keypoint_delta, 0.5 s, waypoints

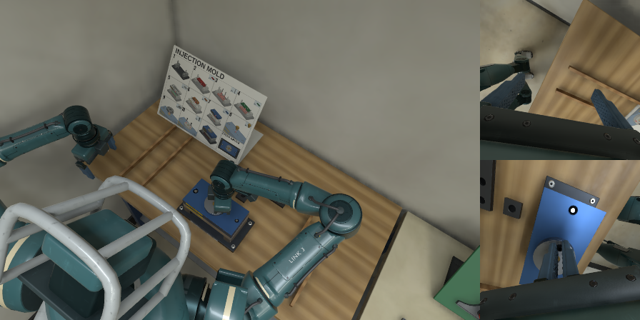R 11 909 385, 0 100 -1, -4 -1 -100, 9. L -383 879 520, 0 100 1, 37 0 93, 110. Base. Camera 1042, 6 85 52, 100 -7 0

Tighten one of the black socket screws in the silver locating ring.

R499501500466500498538500502 L500500500 B500500500
